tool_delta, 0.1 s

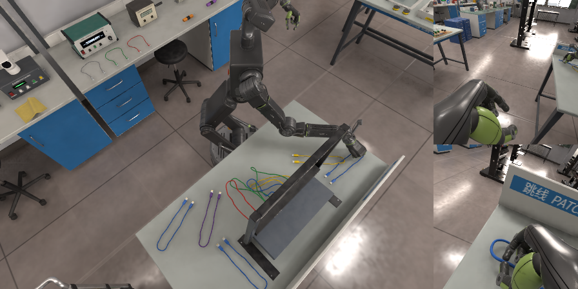R 739 1301 667, 24 95 22, 66 1 -75, 0, tips 18 35 107, 19 50 108, 7 44 66, -10 42 59, -22 41 54. L 433 1036 1460, -14 77 -63, -98 -1 21, 14, tips 15 -26 124, 15 -67 125, 6 -44 74, -10 -40 66, -21 -39 60. Base. Camera 1322, -5 87 49, 100 6 0

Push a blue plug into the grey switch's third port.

R512499486500502500501t500503499i501496497m500500500r500500499l501500499 L500500500500500500501t500501500i499500500m500500499r500500499l500500499 B500500500
